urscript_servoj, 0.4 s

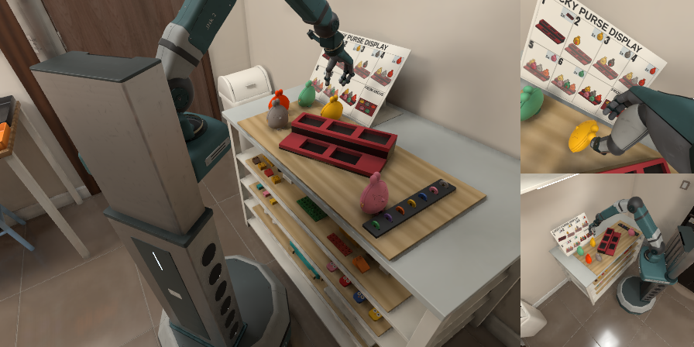R joints 26 38 94 19 20, 625 -253 980, 0 23 -97, 73 -66 -16, 47, tips 15 16 124, 21 78 125, 4 78 125. Torso joints 680. Base. Camera -429 -508 1440, 67 39 -63, 44 -89 -9
servoj([0.4619, 0.6663, 1.6363, 0.3273, 0.3405])
rq_move(130)
set_thumb([0.015, 0.016, 0.124])
set_index([0.021, 0.078, 0.125])
set_middle([0.004, 0.078, 0.125])
set_torso([0.680])
set_base([0.000, 0.000, 0.0000])

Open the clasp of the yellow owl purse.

servoj([0.4417, 0.6758, 1.7237, 0.1084, -0.0033])
set_thumb([0.015, 0.015, 0.124])
